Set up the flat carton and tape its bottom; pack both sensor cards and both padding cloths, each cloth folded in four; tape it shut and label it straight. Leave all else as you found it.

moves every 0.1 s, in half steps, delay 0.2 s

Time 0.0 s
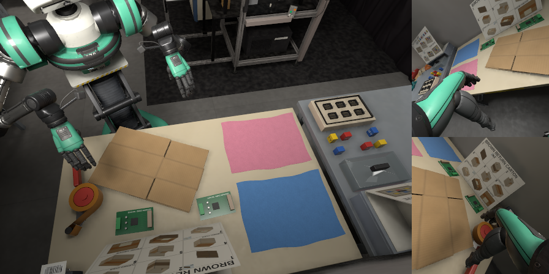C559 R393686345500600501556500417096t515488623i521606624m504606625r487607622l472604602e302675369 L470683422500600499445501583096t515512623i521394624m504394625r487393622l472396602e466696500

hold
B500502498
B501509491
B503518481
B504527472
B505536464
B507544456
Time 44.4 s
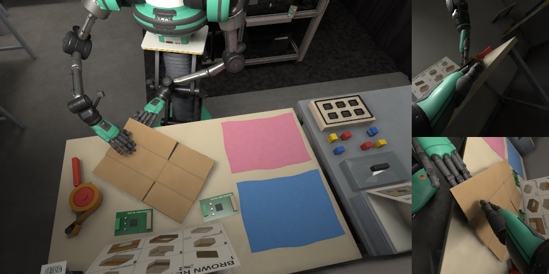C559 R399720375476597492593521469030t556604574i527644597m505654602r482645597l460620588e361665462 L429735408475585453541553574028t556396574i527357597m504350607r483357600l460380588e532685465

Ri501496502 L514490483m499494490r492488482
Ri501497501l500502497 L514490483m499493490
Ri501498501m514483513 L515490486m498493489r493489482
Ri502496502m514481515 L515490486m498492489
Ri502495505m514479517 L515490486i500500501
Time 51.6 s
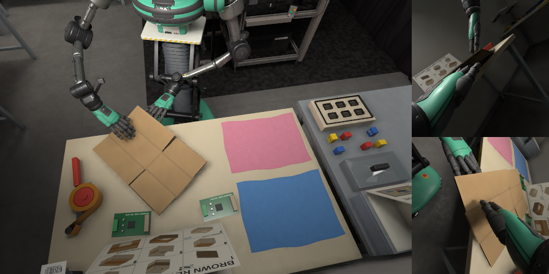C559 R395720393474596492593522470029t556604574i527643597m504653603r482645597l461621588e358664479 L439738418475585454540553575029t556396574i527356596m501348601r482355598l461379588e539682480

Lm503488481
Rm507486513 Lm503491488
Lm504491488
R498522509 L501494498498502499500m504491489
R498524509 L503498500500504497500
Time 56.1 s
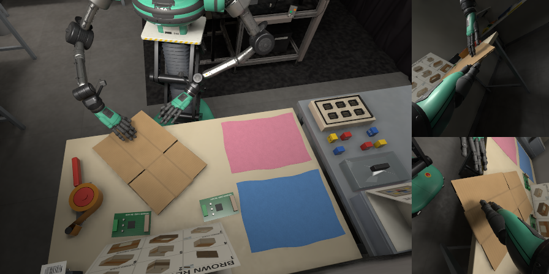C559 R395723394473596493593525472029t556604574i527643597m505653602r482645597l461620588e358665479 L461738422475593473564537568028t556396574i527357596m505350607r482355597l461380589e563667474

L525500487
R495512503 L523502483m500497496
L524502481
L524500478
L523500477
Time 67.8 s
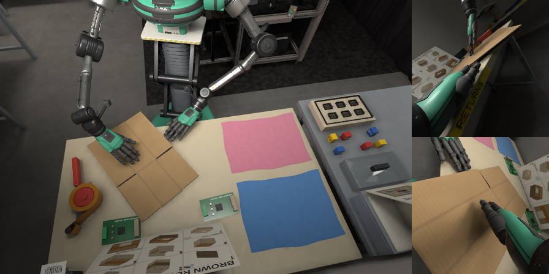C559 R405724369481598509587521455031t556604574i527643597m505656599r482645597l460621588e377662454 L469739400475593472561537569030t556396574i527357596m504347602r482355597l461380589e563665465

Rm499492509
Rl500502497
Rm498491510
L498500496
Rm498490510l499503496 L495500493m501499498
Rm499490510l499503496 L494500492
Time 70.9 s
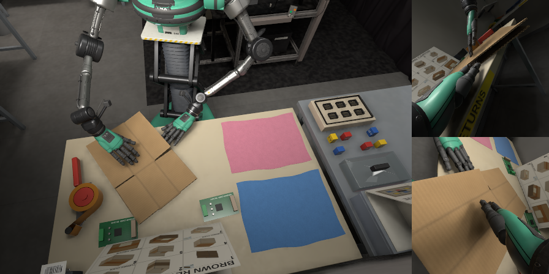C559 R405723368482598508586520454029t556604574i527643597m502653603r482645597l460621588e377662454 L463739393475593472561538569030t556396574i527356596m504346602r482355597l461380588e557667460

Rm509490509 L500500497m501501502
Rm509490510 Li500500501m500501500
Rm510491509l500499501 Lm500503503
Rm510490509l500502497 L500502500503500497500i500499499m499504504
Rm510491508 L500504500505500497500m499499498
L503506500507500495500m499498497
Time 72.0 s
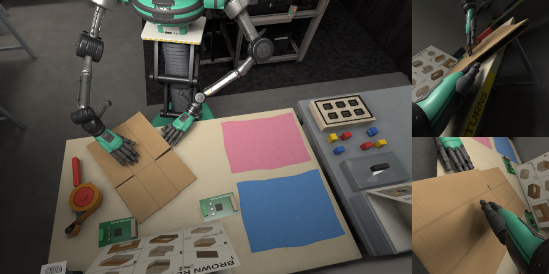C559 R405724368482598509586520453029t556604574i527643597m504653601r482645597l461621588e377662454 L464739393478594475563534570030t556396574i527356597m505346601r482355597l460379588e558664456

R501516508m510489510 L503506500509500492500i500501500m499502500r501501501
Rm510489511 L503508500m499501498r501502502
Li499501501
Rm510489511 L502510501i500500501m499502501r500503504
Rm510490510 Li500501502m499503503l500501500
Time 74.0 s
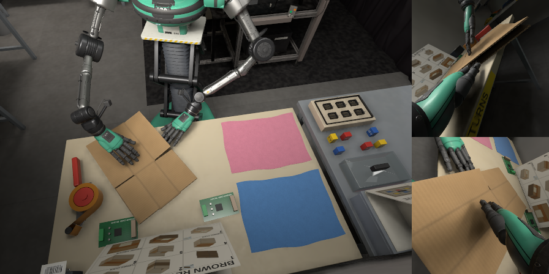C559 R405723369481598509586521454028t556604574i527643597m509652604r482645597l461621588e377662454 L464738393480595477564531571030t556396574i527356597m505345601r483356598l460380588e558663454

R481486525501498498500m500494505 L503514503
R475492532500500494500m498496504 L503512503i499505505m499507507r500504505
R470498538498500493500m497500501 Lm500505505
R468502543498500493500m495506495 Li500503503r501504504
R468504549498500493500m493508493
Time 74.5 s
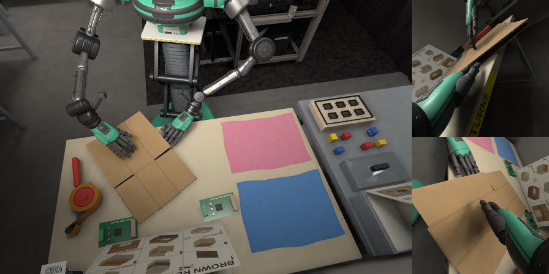C559 R400719376482598509587520455023t556604574i527643597m513641613r482645597l461621588e371663460 L464737393480595477564531571028t556396574i526359599m504348603r482357600l460379588e558662454

R468504552498500493500m494508492 L503514503i500502502m500504503l500498497
R466506555497500492500m496506493 Lm500504503r500503503
R464506556498502490500 L503514503i500501501m500504502r500503502
R463506558498502490500l500499501 Lm500503501r500502502
R463508555498500493500l499502497 L503512503i500501500m500502500r500501500
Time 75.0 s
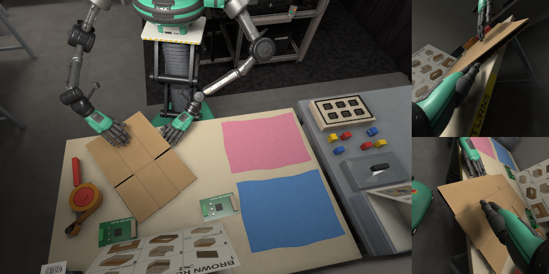C559 R392720390489599506588512454029t556604574i527643597m505652603r482645597l461621588e361665475 L464737393480595477564530571028t556396574i526359599m504348604r483358600l461380588e558662453

R465508552498500493500m500501500 Li500501501m500504502
R467508551498500490500 Lm500501500r500501501
R465510552496500489500 Lm500500499r500503503
R461514554495500488500 L502510501m500503504
R460518555495500488500 L502510501505498497500
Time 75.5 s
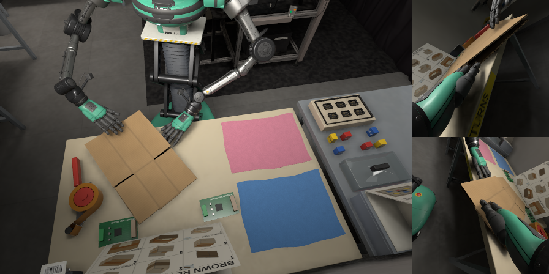C559 R384721404497600503588504453030t556604574i527643597m504654602r482645597l460621588e353664491 L464738393481596478564529571030t556396574i527356596m504346599r482355597l461380588e558662453

R460522555495500488500 Lm500504506r500502503
R463524552493500486500
R466528545493500486500
R475534532496500489500 Li500502503m500503504
R486538517497500492500 Lm500504505
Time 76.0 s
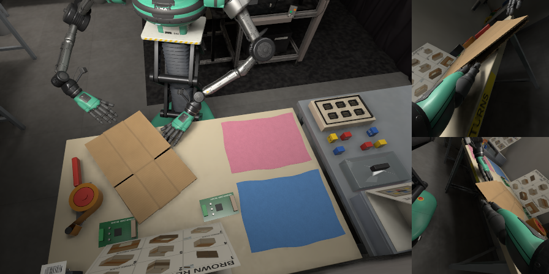C559 R374726418509599496588490453030t556604574i527643597m504654602r482645597l460621588e349660507 L464738394481596478563529572030t556396574i527356596m504346600r482355597l461380588e558662453

R496540505498500493500 Lm500505506
R503542497
R507538492
R505528491 Lm499506506
R505516494
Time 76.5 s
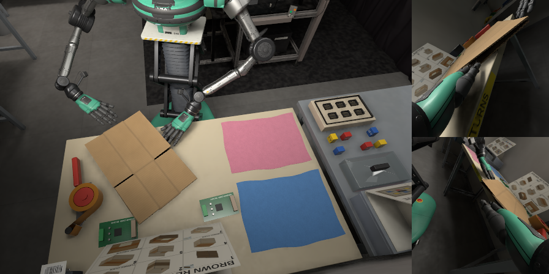C559 R372736421516599494587483454030t556604574i527643597m504654602r482645597l460621588e353664509 L464738393481596478563529572030t556396574i527356597m504346601r482355598l461379588e558662453

R501508496 Lm499506507
Lm500506507
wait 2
R503500497
R504500493 Li500502501
R505500491498500499500
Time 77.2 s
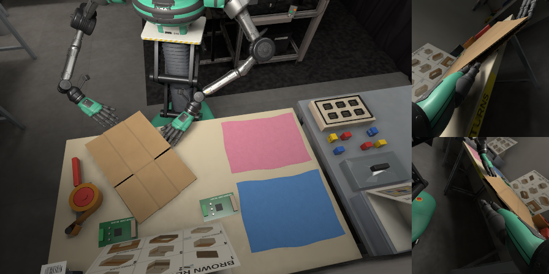C559 R373739420515599494587484454030t556604574i527643597m504654602r482645597l460621588e354666507 L464738393481596478563529572030t556396574i527357597m504346601r482356598l461379588e558662453

R506500490 L503512500507500495500
R506500490498502499500 Lm500507507r501501501
R505500488 Li500503503
R505500488498502499500
R506498490 Lm499507508r500501501
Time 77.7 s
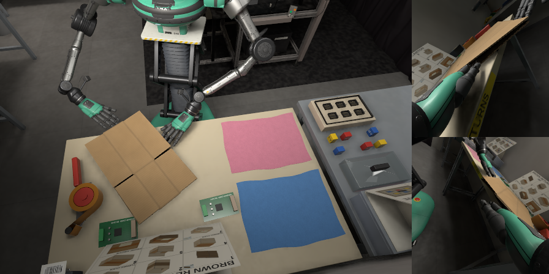C559 R374739418516598493587483453030t556604574i527643597m504654602r482645597l460621588e355667506 L464738393481596478564529571030t556396574i527357597m504346601r482356598l461379588e558662453

R506498490498500499500 L503512503
R506498490498500499500 Li500502503
R506500490
R506500490498502499500 Lr500501501
R508498488 Li500501502
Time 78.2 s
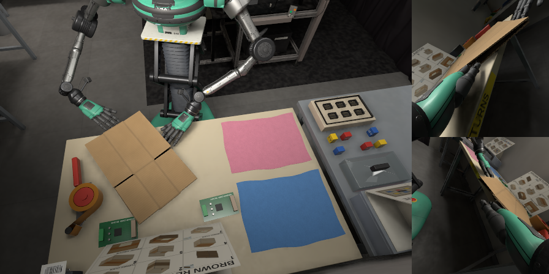C559 R376739415517598492586481453030t556604574i527643597m504654602r482645597l460621588e356668504 L464738393481596478564529571030t556396574i527357597m504346601r483355598l461379588e558662453

R506498490498502499500
R506498490498500499500 Li500501501
R508498491498500499500 Li501500500
R508496491
R508496491 Li500501501
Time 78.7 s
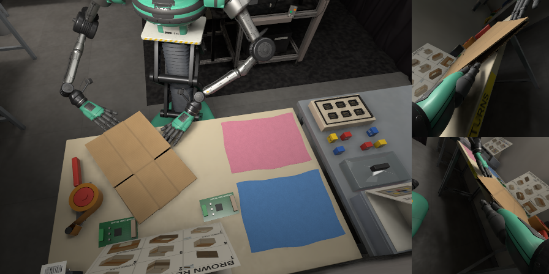C559 R378738413518598490586480452030t556604574i527643597m504654602r482645597l460621588e357668503 L464738393481596478564529571030t556396574i527356597m504346601r483355597l461379588e558662453

R506494490 Li500501500
R508494491 Lr500501501
R508492491 Li500502502
R508490491 Lm500508508
R505490491 Li500501502r500501502l500501500
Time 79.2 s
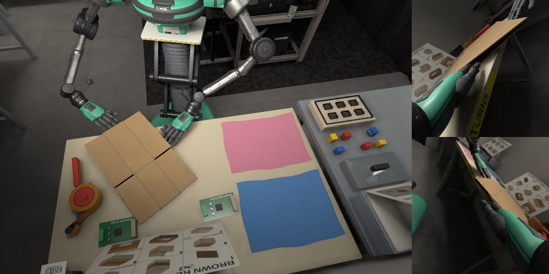C559 R379737411518598490585479452030t556604574i527643597m504654602r483644599l460621588e357669502 L464738393481596478564529572030t556396574i527356596m504346601r482355597l461379588e558662453

R504490493 Li500502502m501508508
R505490494r499502498 Lm501509508l499498497
R505488494 Lm501509509r500500501l499496495
R504488495r499502497 Li499502503
R503488497r499502497 Li499501502m501509509
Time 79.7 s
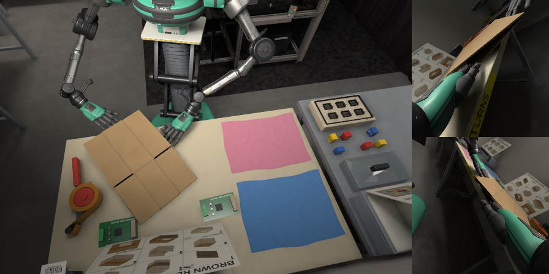C559 R381735409518598490586479452030t556604574i527643597m504654602r483644598l460621588e357669501 L464738393481596478564529572030t556396574i527357597m504346601r482355598l461382591e558662453

R503488497 Li499502503r500501501
R503488497 L503512503i500502502m501510510r501500500
R504488495 Lr501501501
R504488495 L503512503i500501501m501510510r500500499
R502488494 Lm501510510
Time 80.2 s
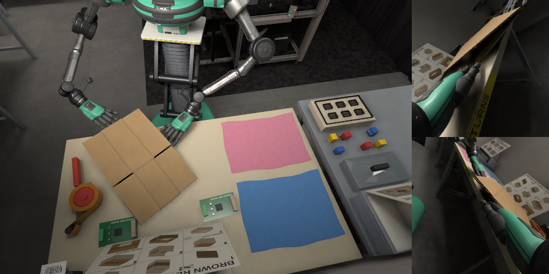C559 R382732408518598490585479452030t556604574i527643597m504654602r482645597l460621588e356668501 L464738393481596478564529572029t556396574i527357597m504347601r482356598l461380589e558662453

R501488496r500501498 Lm501510510
R503488497 L503512503r500499498
R503488497 Lr500499497
R503488497r499500500 Lr500499497
R503488497 L505512504i499500500r500499496
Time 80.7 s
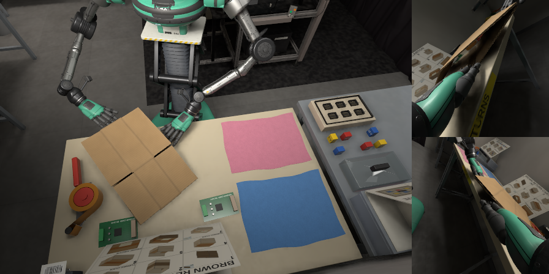C559 R382729408518598490586479452030t556604574i527643597m504654602r482644597l460621588e356667501 L464737393481596478564529572029t556396574i527357598m504347602r482356599l461380588e558662453

R503488497 Lr500498495
R501488496r500501499 Lm501509510r500497494
R501486496r500502498 L503510503r500499500
R501486496 Lm502509510r500502504
R504488495r500503497 Lr500502504
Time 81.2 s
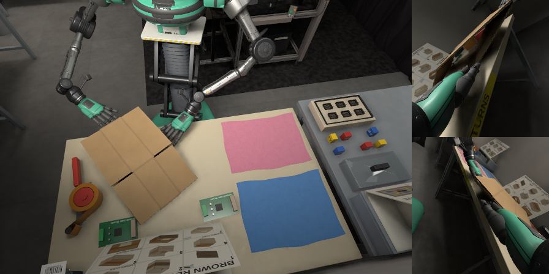C559 R383726407518598490586480452030t556604574i527643597m504654602r482643599l460621588e355667501 L464738393481596478564529572030t556396574i526357597m504347602r482354595l461379588e558661452

R504488495 L503512503m501508509
R504488495r500503497 Lm501508508
R504488495 L502510501i500501500
R504488495r500502497 L502510501m501509510
R504488495r500502497 Lm501509509
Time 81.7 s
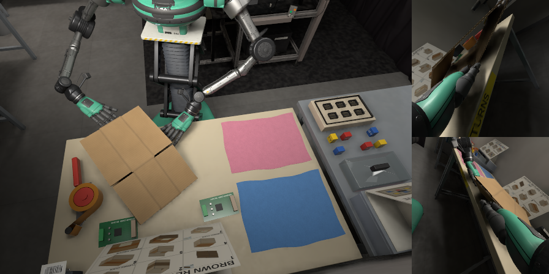C559 R383723406518598490586480452030t556604574i527643597m504654602r482645597l460621588e354666501 L464738393481596478564529572030t556396574i526356597m504346602r482355597l460379588e558662453

R502488494r500503496 Li501500500m501510510
R504488493r500502498 Li501500501m501509509
R505488494 Li500500501
R505488494r500500499l500499501 Li500500501m501508507
R504490495r500499500l500502497 Lm501507506
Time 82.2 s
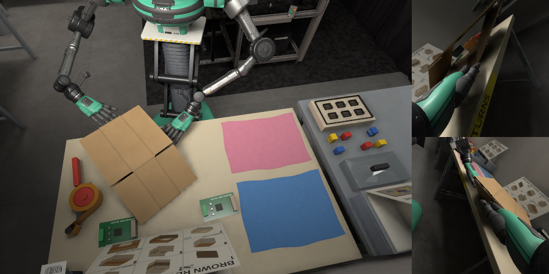C559 R384720405518598490586480452030t556604574i527643597m504654602r483646596l460621588e354665500 L464737393481596478563529572029t556396574i527357597m504348604r482355597l460379588e558662453

R504490495r500501498 L503512503m501507506
R505490494r499503497 Lm501507505
R505488494r499503497 Li500500499l500501500
R505488494r499502497 Lm501506504
R504488493r499503496 Ll500498497
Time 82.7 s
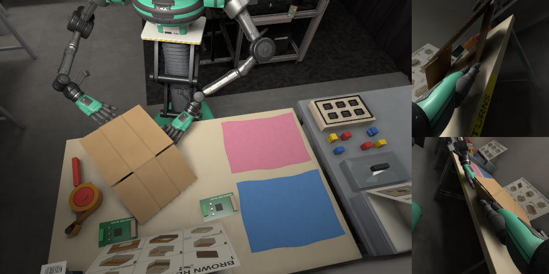C559 R385718404518598490586480452029t556604574i527643597m504654602r483644598l461621588e353665500 L464737393481596478563529572029t556396574i527357597m505347603r482355597l460379588e559661453

R504490493r499503496 Li500500501m501505505l499496495
R505490494 Li500501501m500505504
R505490494 L503510503i500501501m500505505
R505488494 Lm500504505r500501500
R505490494 Lm500508509
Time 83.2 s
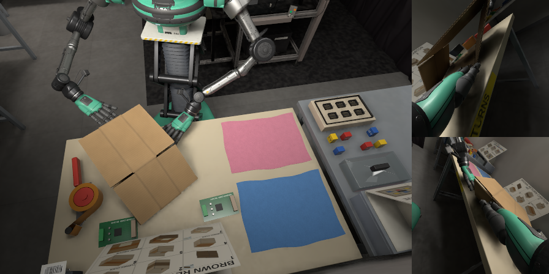C559 R387715403518598490586480453029t556604574i527643597m504654602r483645597l461621588e353665498 L464738393481596479564528572030t556396574i527356596m505346600r482354597l461380589e558661452

R505492494r499502497 Li499501502r500501500
R504494495 L502510504m500508510r500501501
Li499502502m500506507r500501501
Li500501501m501507508
R500498497 Lm501509510r500501502
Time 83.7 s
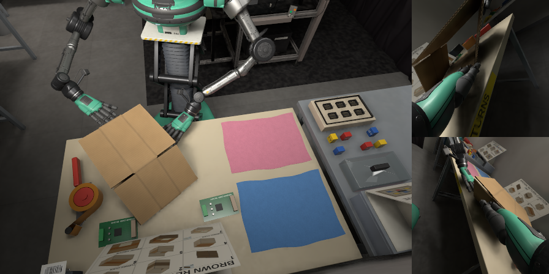C559 R388713401518598490586480452029t556604574i527643597m504654602r482644597l461621588e353665497 L464738393481596479564528572030t556396574i526356596m504346600r482355596l460380589e558661452

Li500502502m501509510
L503510503m501510510
Rr499503498 Li501502502m501510510
hold
Lr501500500
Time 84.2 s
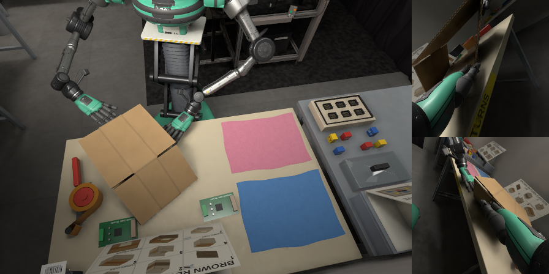C559 R388713401518598490586480453029t556604574i527643597m504654602r482644597l461621588e353665497 L464738393481596479564529572030t556396574i526357597m504346601r482355598l460380588e558662452

R501498498 L505512504
R503494497r500501499
R505492494
R507490492m500501499r500500499 Lm501510510
R507490492m500501498r500499500
R507490492m500501498r499501498 Lr500501501
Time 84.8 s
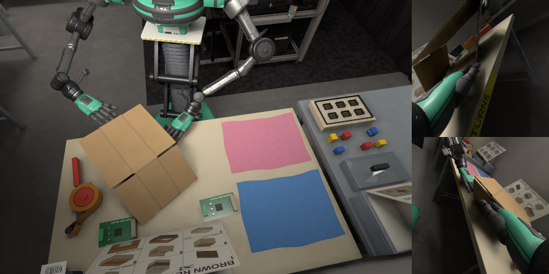C559 R388712401518598490586480452029t556604574i527643597m505653602r483645598l461621588e353665497 L464738393481596478564529572030t556396574i527357597m504346601r483355597l460380588e558662452

R507490492r499503496
R507492492498502499500
R507492492 Lm501510511r499500500
R507492492
R507490492m499501499r499502498
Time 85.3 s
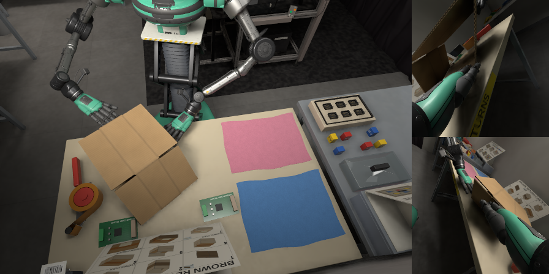C559 R390710399518598490585479452029t556604574i527643597m505653602r482644598l461621588e353665495 L464738393481596478564529572030t556396574i527357597m504346601r483355598l460379588e558662452

R507492492
R507492492
R508492491
R508492491r500502498
R505492491 Li500501502
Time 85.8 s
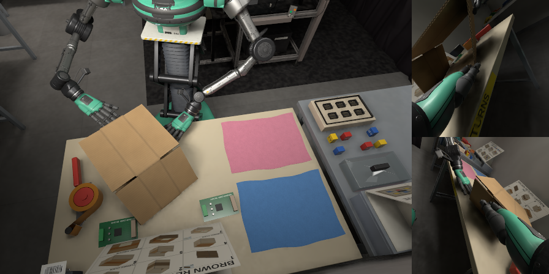C559 R391708397518598489585479452029t556604574i527643597m504653602r482645597l461621588e354665494 L464738393481596478564529572030t556396574i527357597m504346602r482355597l460379588e558662453

R505492491 Lm501511510
R508492491r500502497
R508492491r500503497 Li499500500m501510509
R508494491m500501499r500502497l500499501 Li499501501
R508494491r500502498l499502497 Lm501510510
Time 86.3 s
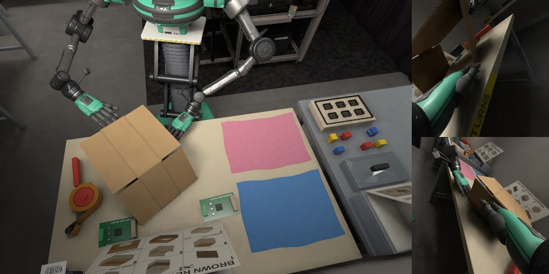C559 R393706395518598489585479452029t556604574i527643597m504653602r482645597l461621588e354665492 L464738393481596478564529572030t556396574i527357597m504347602r482355597l460379588e558662453

R508492491 Li500500501m501511511r501500500
R508492491
R508494491r500500499
R508494491r500499500
R508494491r499500499 Li500501501
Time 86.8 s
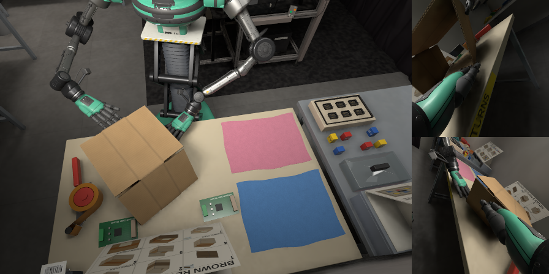C559 R395705393518598489585479452029t556604574i527643597m504654602r483646597l460620588e355665490 L464738393481596479564529572030t556396574i527356597m504346601r482355597l460379588e558662452

R508494491m500501499 Li500501500m501511511
R508496491r500500501 Li500501501
R508496491r500499501 Li500500499m501511511
R508496491m500502498r500500501 L505512504
R509496489
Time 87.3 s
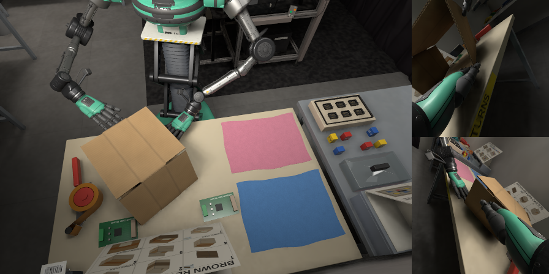C559 R397703391518598489585479452029t556604574i527643597m504653603r482645597l460621588e356665487 L464737393481596478564529572029t556396574i526357598m504347602r483355597l460379588e558662452

R509496489m500502497 Li501499498
R509494489m500502497 L503512503i501499498m501510511
R508496491 Li501499497
R508496491m499502497 Li501499496l500501500
R506496490 Li501498495m501509509
